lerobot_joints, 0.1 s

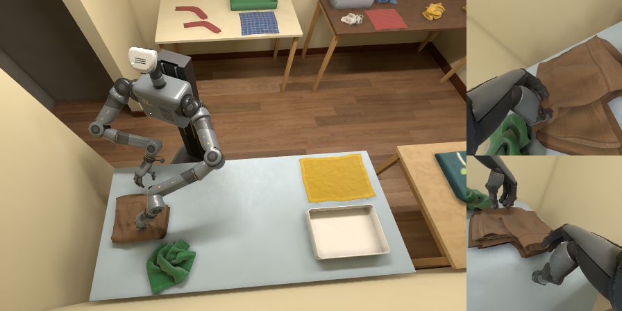R joints 54 33 -90 122 3 -103 129, 464 32 82, 31 15 -94, 88 -42 22, 57, tips 17 10 124, 27 84 125, 6 84 124, -16 84 121. L joints 63 61 -72 94 76 -40 9, 663 159 95, 1 -1 -100, -76 65 -1, 24, tips 17 -26 123, 25 -66 124, 6 -67 124, -14 -68 121. Torso joints 648. Base. Camera 720 690 1329, -43 -18 -88, -37 93 0
{"right_j1.pos": 54.1, "right_j2.pos": 32.7, "right_j3.pos": -89.6, "right_j4.pos": 121.5, "right_j5.pos": 3.4, "right_j6.pos": -102.6, "right_j7.pos": 129.3, "right_grip.pos": 60, "right_thumb_x.pos": 16.7, "right_thumb_y.pos": 9.9, "right_thumb_z.pos": 123.7, "right_index_x.pos": 26.9, "right_index_y.pos": 83.5, "right_index_z.pos": 124.9, "right_middle_x.pos": 5.6, "right_middle_y.pos": 83.8, "right_middle_z.pos": 124.4, "right_ring_x.pos": -15.9, "right_ring_y.pos": 83.8, "right_ring_z.pos": 121.1, "left_j1.pos": 62.9, "left_j2.pos": 60.6, "left_j3.pos": -72.4, "left_j4.pos": 94.1, "left_j5.pos": 76.5, "left_j6.pos": -39.8, "left_j7.pos": 9.4, "left_grip.pos": 25, "left_thumb_x.pos": 17.0, "left_thumb_y.pos": -26.1, "left_thumb_z.pos": 123.4, "left_index_x.pos": 25.3, "left_index_y.pos": -66.2, "left_index_z.pos": 124.2, "left_middle_x.pos": 5.6, "left_middle_y.pos": -67.3, "left_middle_z.pos": 124.5, "left_ring_x.pos": -14.5, "left_ring_y.pos": -68.0, "left_ring_z.pos": 121.2, "t1.pos": 647.8, "forward.pos": 0.0, "left.pos": 0.0, "turn_left.pos": 0.0}

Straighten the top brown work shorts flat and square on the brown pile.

{"right_j1.pos": 54.1, "right_j2.pos": 32.7, "right_j3.pos": -89.6, "right_j4.pos": 121.5, "right_j5.pos": 3.4, "right_j6.pos": -102.6, "right_j7.pos": 129.3, "right_grip.pos": 60, "right_thumb_x.pos": 16.8, "right_thumb_y.pos": 9.8, "right_thumb_z.pos": 123.7, "right_index_x.pos": 26.8, "right_index_y.pos": 83.7, "right_index_z.pos": 124.9, "right_middle_x.pos": 5.6, "right_middle_y.pos": 84.0, "right_middle_z.pos": 124.5, "right_ring_x.pos": -15.6, "right_ring_y.pos": 84.0, "right_ring_z.pos": 121.1, "left_j1.pos": 63.0, "left_j2.pos": 60.3, "left_j3.pos": -72.5, "left_j4.pos": 93.7, "left_j5.pos": 76.8, "left_j6.pos": -39.9, "left_j7.pos": 8.9, "left_grip.pos": 25, "left_thumb_x.pos": 17.0, "left_thumb_y.pos": -25.7, "left_thumb_z.pos": 123.6, "left_index_x.pos": 25.3, "left_index_y.pos": -67.6, "left_index_z.pos": 124.5, "left_middle_x.pos": 5.6, "left_middle_y.pos": -66.8, "left_middle_z.pos": 124.5, "left_ring_x.pos": -15.0, "left_ring_y.pos": -68.2, "left_ring_z.pos": 121.3, "t1.pos": 647.7, "forward.pos": 0.0, "left.pos": 0.0, "turn_left.pos": 0.0}
